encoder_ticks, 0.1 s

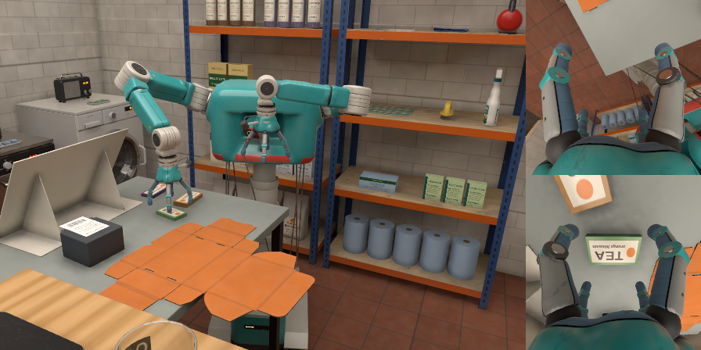R joints 107 58 -119 98 111 -56 35, 484 -271 852, -1 0 -100, 97 23 -1, 114, tips 0 -64 124, 64 0 124, 0 64 124, -64 0 124. L joints 100 33 -66 94 -78 98 -6, 417 34 1008, 0 0 -100, 0 -100 0, 126, tips 0 73 123, 73 0 123, 0 -73 123, -73 0 123. Torso joints 377. Base. Camera 1785 133 1424, -94 -7 -34, -8 100 2
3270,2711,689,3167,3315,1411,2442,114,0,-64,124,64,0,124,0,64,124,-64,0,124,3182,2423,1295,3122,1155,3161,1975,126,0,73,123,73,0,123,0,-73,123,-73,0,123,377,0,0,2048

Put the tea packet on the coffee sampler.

3242,2698,685,3161,3294,1436,2452,111,0,-62,123,61,0,124,0,61,124,-61,0,124,3182,2424,1295,3123,1155,3161,1975,126,0,73,123,73,0,123,0,-73,123,-73,0,123,377,0,0,2048
